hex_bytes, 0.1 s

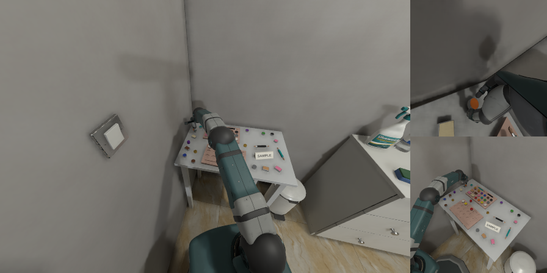R -82 666 802, 0 100 0, -28 0 96, 18, tips 15 24 124, 15 70 125, 6 44 74. Base. Camera 687, 0 68 73, 100 0 0

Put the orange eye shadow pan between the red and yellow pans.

800800800800800800DC68028208008027E1801800800800800800800
